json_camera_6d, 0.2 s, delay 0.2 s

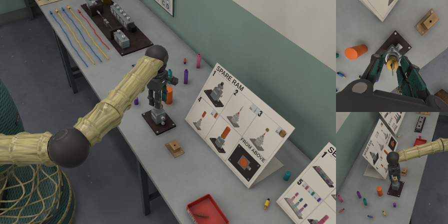R -42 -51 1398, 0 67 74, -54 62 -57, 38. Base. Camera 1130, 0 -68 -74
{"arm": {"position": [-0.042, -0.051, 1.398], "rotation": [0.844, 0.398, -0.361, -0.537, 0.624, -0.567], "gripper": 0.038}, "base": [0.000, 0.000, 0.000]}

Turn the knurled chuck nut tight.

{"arm": {"position": [-0.043, -0.050, 1.398], "rotation": [0.989, 0.110, -0.096, -0.146, 0.733, -0.665], "gripper": 0.038}, "base": [0.000, 0.000, 0.000]}
